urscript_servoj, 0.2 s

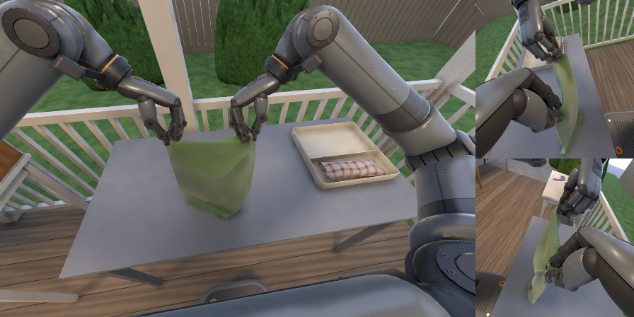R joints 53 59 -24 120 113 -89 0, 433 -81 1191, -32 2 -95, 21 98 -6, 2, tips 16 36 124, 24 53 126, 6 56 125, -13 47 121. L joints 53 64 -22 124 113 -89 8, 431 99 1205, -32 0 -95, -35 93 12, 0, tips 17 -40 123, 24 -55 125, 6 -54 125, -13 -47 121. Torso joints 725. Base. Head -8 50. Camera 127 -11 1475, 64 -9 -77, -14 -99 0
servoj([0.9182, 1.0249, -0.4140, 2.1013, 1.9768, -1.5514, -0.0014]) # right
rq_move(250) # right
set_thumb([0.016, 0.036, 0.124]) # right
set_index([0.024, 0.053, 0.126]) # right
set_middle([0.006, 0.056, 0.125]) # right
set_ring([-0.013, 0.047, 0.121]) # right
servoj([0.9268, 1.1154, -0.3843, 2.1560, 1.9652, -1.5480, 0.1357]) # left
rq_move(255) # left
set_thumb([0.017, -0.040, 0.123]) # left
set_index([0.024, -0.055, 0.125]) # left
set_middle([0.006, -0.054, 0.125]) # left
set_ring([-0.013, -0.047, 0.121]) # left
set_torso([0.725])
set_base([0.000, 0.000, 0.0000])
set_head([-0.1410, 0.8726])

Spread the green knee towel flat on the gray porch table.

servoj([0.9212, 1.0597, -0.3566, 2.1515, 2.1349, -1.5892, 0.1041]) # right
rq_move(255) # right
set_thumb([0.023, 0.078, 0.101]) # right
set_index([0.022, 0.026, 0.112]) # right
set_middle([0.006, 0.043, 0.119]) # right
servoj([0.9320, 1.1294, -0.3054, 2.1793, 2.1593, -1.6165, 0.1920]) # left
set_thumb([0.022, -0.078, 0.101]) # left
set_index([0.022, -0.030, 0.112]) # left
set_middle([0.006, -0.040, 0.117]) # left
set_ring([-0.012, -0.048, 0.120]) # left
set_torso([0.727])
